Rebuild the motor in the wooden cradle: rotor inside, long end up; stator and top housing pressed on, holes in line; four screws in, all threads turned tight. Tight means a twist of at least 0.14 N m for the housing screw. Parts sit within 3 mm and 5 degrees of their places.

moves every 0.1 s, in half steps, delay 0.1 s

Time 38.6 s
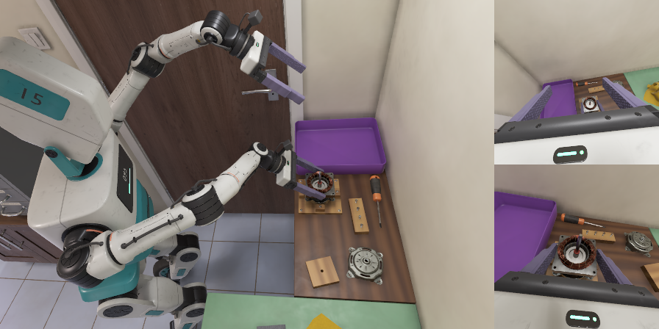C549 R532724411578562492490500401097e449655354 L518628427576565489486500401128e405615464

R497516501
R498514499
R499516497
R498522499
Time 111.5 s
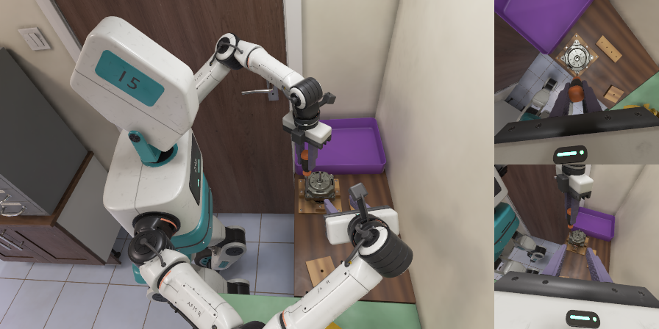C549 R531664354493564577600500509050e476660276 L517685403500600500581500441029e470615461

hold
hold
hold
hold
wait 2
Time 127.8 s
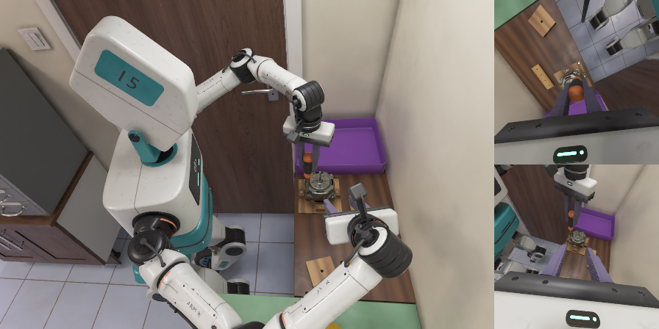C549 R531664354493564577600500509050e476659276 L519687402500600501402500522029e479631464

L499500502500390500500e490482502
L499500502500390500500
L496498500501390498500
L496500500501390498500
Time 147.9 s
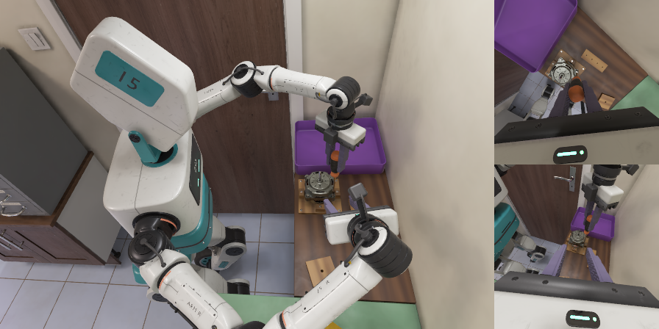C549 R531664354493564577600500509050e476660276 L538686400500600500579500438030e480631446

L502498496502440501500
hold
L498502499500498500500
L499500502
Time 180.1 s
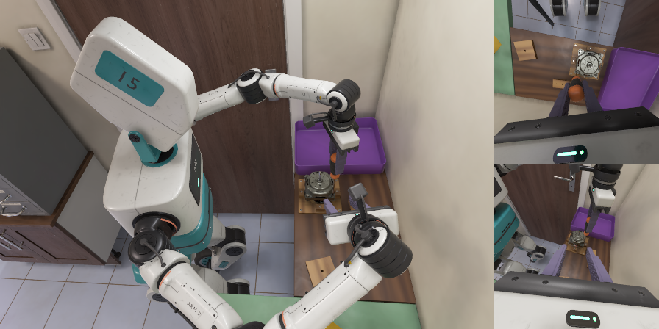C549 R531664354493564577600500509050e476660276 L539688400500600500478500598030e483638446

L532486533500470500500
L531494544500462500500
L518498549501462498500
L506498553501462498500
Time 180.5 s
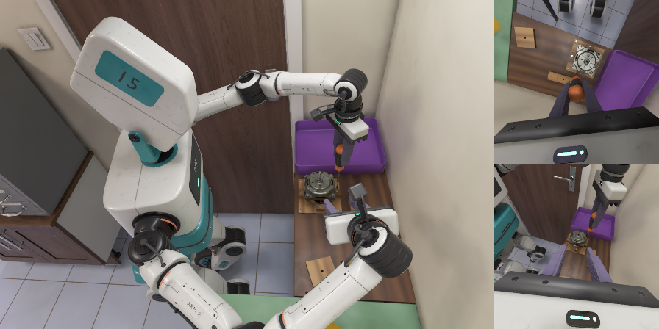C549 R531664354493564577600500509050e476660276 L545685407499600500456500590030e483638446

L500500556500462500500
L488504554499462502500
L475508544500458500500
L480504526500434500500
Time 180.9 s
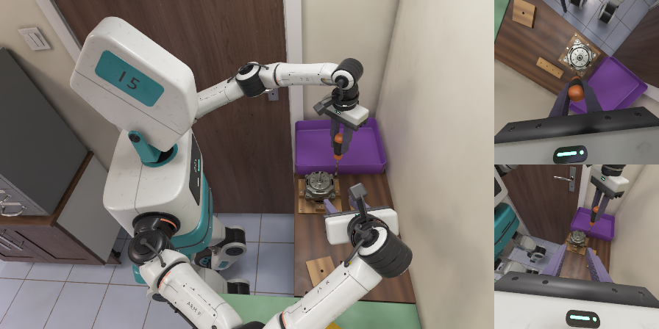C549 R531664354493563577600500509050e476660276 L543686419500600500432500573030e482638461

L492500509499408502500
L497500501499396502500
L498500499500394500500
L500498500500394500500
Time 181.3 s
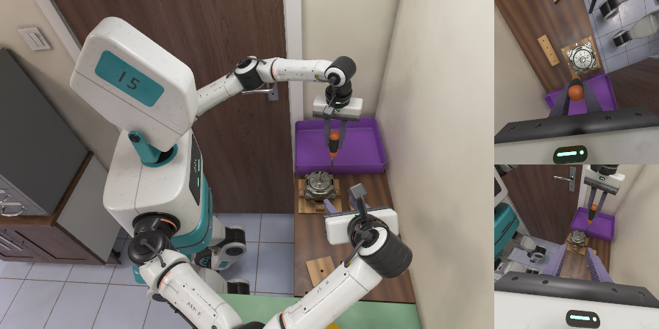C549 R531664354493563577600500508050e476660276 L541686421500600500401500513030e481637463

L498498499500394500500
L498500499500392500500
L500500500500392500500
L499500497500394500500
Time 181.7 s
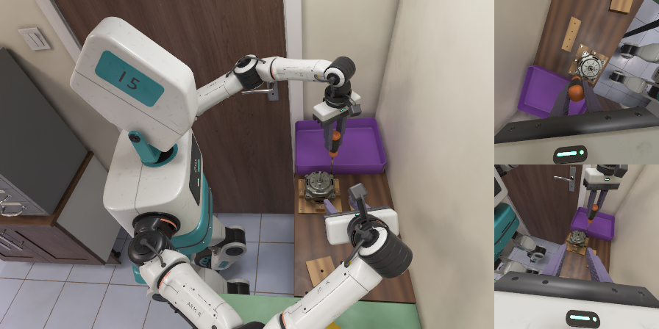C549 R531664354493564577600500509050e476660276 L541686421500600500423500437030e481636463

L499500497500394500500
L500498496502394501500e493488495
L502498496502394501500
L501500498500394500500
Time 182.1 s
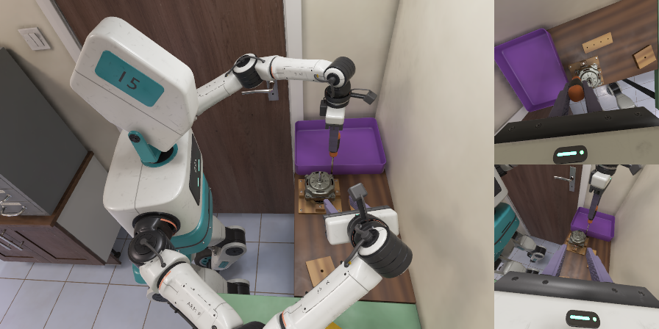C549 R531664354493564577600500509050e476660276 L541686421499600500493500400030e480634462

L501500498500392500500
L500498500500392500500
L500500500500394500500
L500500500500394500500
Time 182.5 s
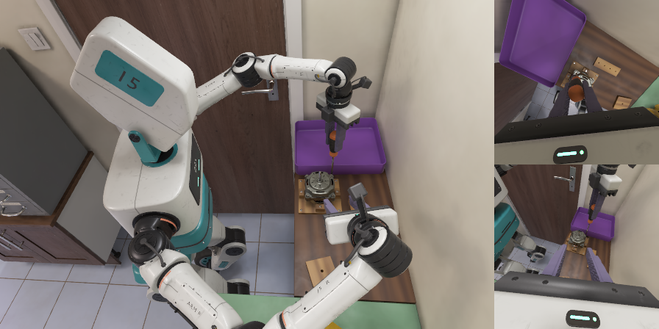C549 R531664354493564577600500509050e476660276 L541686420500600500568500426030e480633462

L503500499502400501500
L503498497502438501500
L500498500500480500500
L499500502
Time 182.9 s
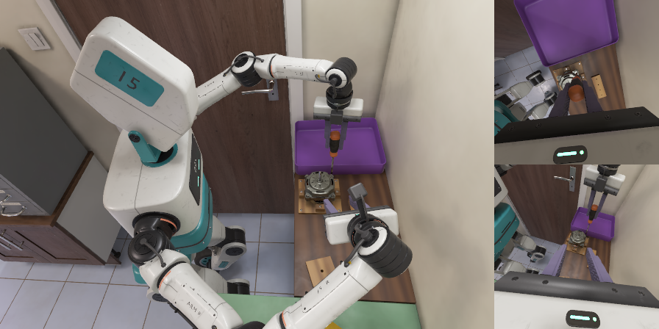C549 R531664354493564577600500509050e476660276 L541686420499600500597501475030e480632461

hold
hold
L498502499
L498506499
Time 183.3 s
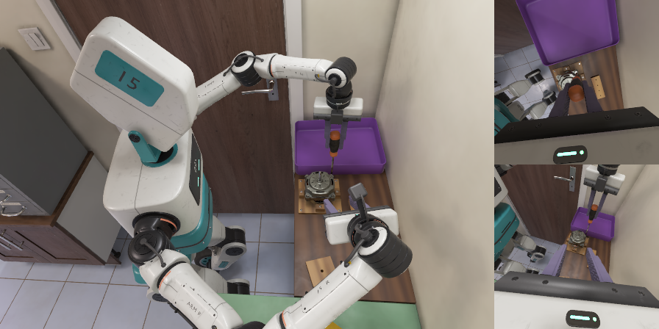C549 R531664354493564577600500509050e476660276 L541686420500600500597500475030e480632461

L498510499
L499510502500506500500
L499506502500546500500
L498504499500588500500
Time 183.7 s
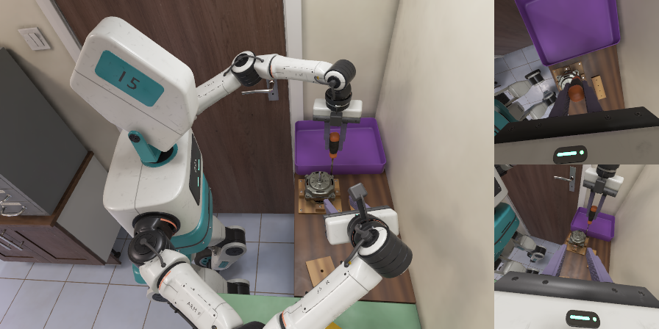C549 R531664354493564577600500509050e476660276 L541688420500600500595500469030e480633462

L498504499500606500500
L496506498500610500500
L496506498500610500500
L500506500499610502500
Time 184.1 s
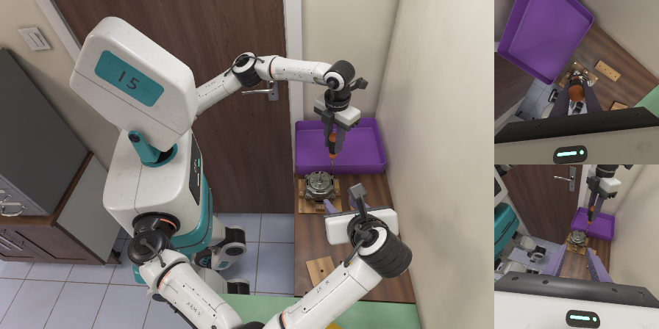C549 R531664354493564577600500509050e476660276 L540688420501600501544501410030e480635463

L502506501498612504500e499506502
L498506504497612501500
L499508502497610501500
L500508500499610502500
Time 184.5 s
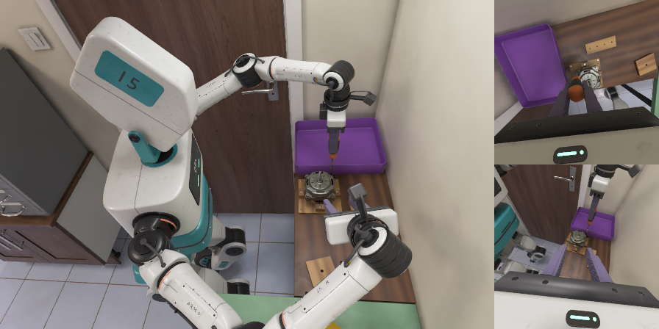C549 R531664354493564577600500509050e476660276 L540688421501600501463501407030e480636464

L502508501499610502500
L502508501499610502500
L502508501499610502500
L503508499499612502500
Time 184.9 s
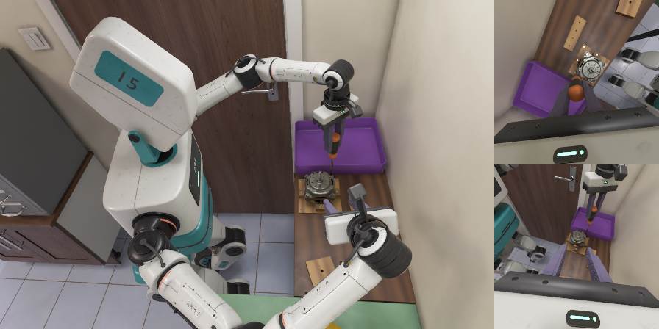C549 R531664354493564577600500509050e476660276 L540688421501600500406501465030e481638464

L503508499499612502500
L503508499499610502500
L503506499499610502500
L501506498499610502500
